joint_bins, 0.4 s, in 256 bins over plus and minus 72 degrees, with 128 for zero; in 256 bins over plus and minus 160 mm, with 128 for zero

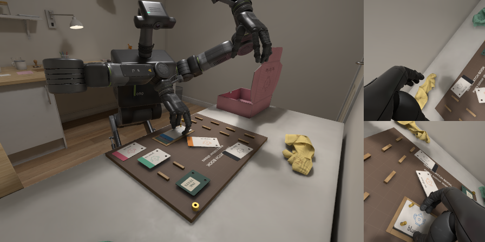R joints 120 21 -92 127 62 -85 90, 445 21 792, 1 0 -100, 95 31 1, 43, tips 14 19 124, 23 76 125, 7 79 125, -10 42 57, -22 42 52. L joints 148 45 -85 94 93 -97 50, 542 209 1067, 0 0 -100, -100 0 0, 96, tips 15 12 123, 21 -106 124, 4 -106 125, -13 -107 122, -28 -104 102. Torso joints 94. Camera 1016 -289 1121, -79 44 -42, 47 88 4

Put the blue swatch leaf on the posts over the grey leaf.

128 128 128 128 128 128 128 140 128 118 129 129 132 128 128 130 129 127 127 134 129 126 132 128 128 128 128 128 128 128 255 128 128 128 128 128 128 128 128 128 128 128 128 128 128 128 128
